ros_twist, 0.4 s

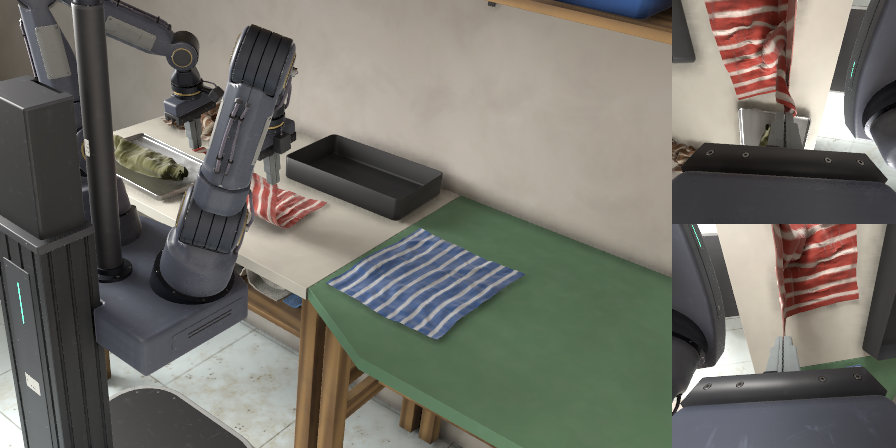R 315 -116 155, 13 -1 -99, 99 0 13, 0. L 316 129 156, 13 1 -99, -99 0 -13, 1. Base. Camera -837 -1174 919, 69 53 -49, 63 -77 7

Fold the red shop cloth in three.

right_twist: {linear: {x: -0.066, y: 0.001, z: -0.124}, angular: {x: 0.01, y: 0.17, z: -0.01}}
right_gripper: {position: 0.000}
left_twist: {linear: {x: -0.067, y: -0.001, z: -0.124}, angular: {x: 0.00, y: 0.18, z: 0.00}}
left_gripper: {position: 0.000}
cmd_vel: {linear: {x: 0.000, y: 0.000}, angular: {z: 0.000}}
